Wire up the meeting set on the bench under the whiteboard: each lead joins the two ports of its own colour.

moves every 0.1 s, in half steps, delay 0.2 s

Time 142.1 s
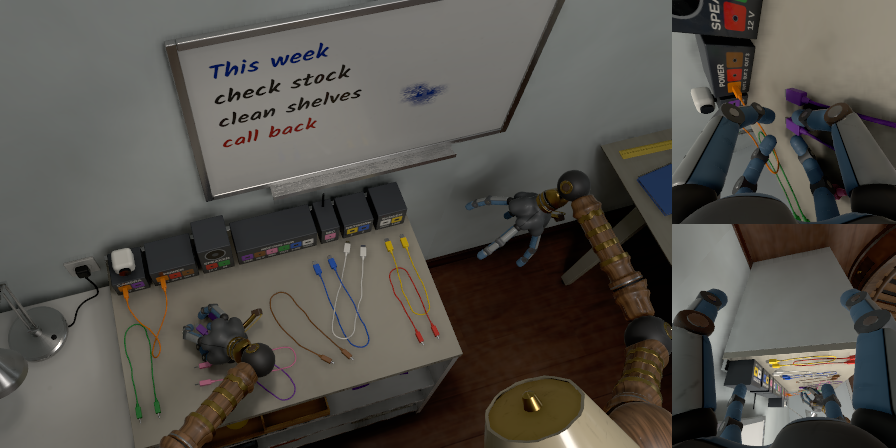C561 R634915472450587493449465422195t500390679i609500679m500609679r391500679e704867378 L428931401438562549578556529036t500527678i529500679m500471679r472499679e427851279

L501502498i495500500m500505500r499502500
Lt500497498i498500498m500503498r503502498
Lt500493497i492500496m500509496r508502496
Lt500490495i488500493m500513493r513503494
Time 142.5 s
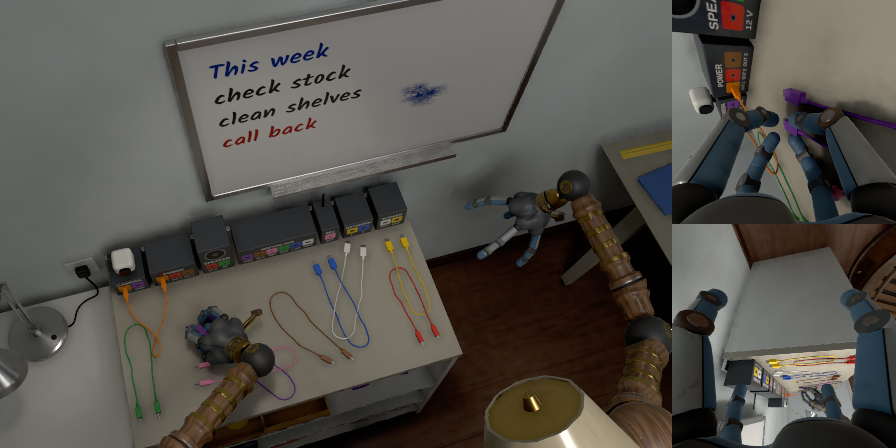C561 R634915472450587493449465422195t500390679i609500679m500609679r391500679e704867378 L428932401438562549578556529024t500522679i522500678m500479679r476498678e428851279

Li489500494m500511494r513504494
Lt500495498i497500499m500503499r508505497
Lt500498499i505500503m501495502r503507499
L500492497
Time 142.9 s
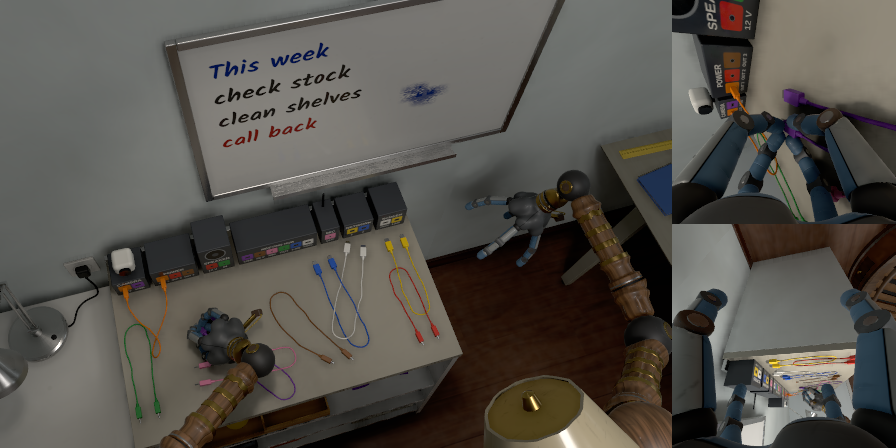C561 R634915472450587493449465422195t500390679i609500679m500609679r391500679e704867378 L428932401438562549578556529011t500520678i513500673m499489674r478495677e428851279

L500486497m501496502
L498480499i501500501
L500474500
L501472498e495484507
